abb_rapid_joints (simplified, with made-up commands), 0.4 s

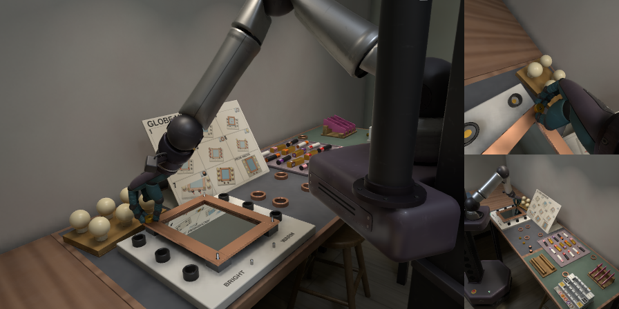R joints -34 56 33 100 63 -22 -80, 340 484 63, 0 0 -100, 54 84 -1, 14, tips 11 31 124, 25 59 125, 6 61 125, -10 41 58, -21 40 53. Torso joints 732. Base. Camera -401 446 436, 93 -22 -31, -25 -97 -6
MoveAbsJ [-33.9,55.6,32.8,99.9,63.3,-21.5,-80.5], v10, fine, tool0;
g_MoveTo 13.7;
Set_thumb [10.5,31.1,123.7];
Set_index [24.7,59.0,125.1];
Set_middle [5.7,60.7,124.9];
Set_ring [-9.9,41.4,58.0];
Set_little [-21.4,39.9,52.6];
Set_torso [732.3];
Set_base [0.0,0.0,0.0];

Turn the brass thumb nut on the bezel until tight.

MoveAbsJ [-37.7,56.0,33.3,99.4,70.2,-33.8,-70.9], v40, fine, tool0;
g_MoveTo 0.0;
Set_thumb [20.0,58.4,112.5];
Set_index [21.0,45.6,119.5];
Set_middle [5.3,47.9,119.0];
Set_ring [-9.9,42.5,55.6];
Set_little [-21.4,40.8,51.2];
Set_base [0.1,0.1,0.0];
